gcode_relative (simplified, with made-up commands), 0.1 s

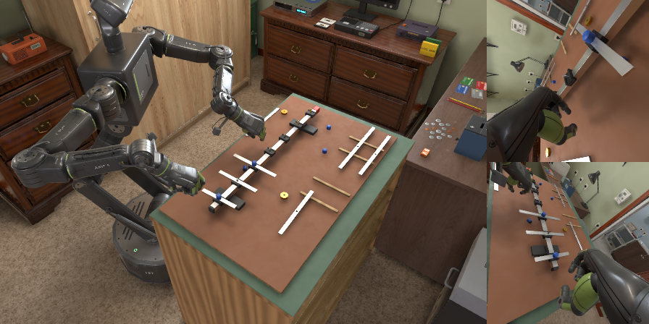R 351 -420 1014, 0 0 -100, 97 26 0, 15, tips 18 26 107, 17 68 107, 6 43 74, -10 40 66, -21 39 60. L 530 -27 919, 19 41 -89, -93 37 -2, 10, tips 15 -29 124, 16 -65 125, 6 -43 73, -9 -40 64, -21 -39 58. Base. Camera 646 -1194 1926, -11 71 -70, 99 12 -3

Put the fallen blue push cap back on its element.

T1 G91 G1 X0.0 Y0.0 Z0.0 A0.0 B0.0 C0.0 S15.2
T2 G91 G1 X-2.1 Y-4.5 Z0.0 A-6.7 B2.0 C1.0 S15.5
T2 M100 (thumb) -0.1 4.1 1.1
T2 M100 (index) -0.5 -4.6 1.1
T2 M100 (middle) -0.4 0.1 2.9
T2 M100 (ring) 0.0 0.4 3.0
T2 M100 (little) -0.3 0.1 2.8
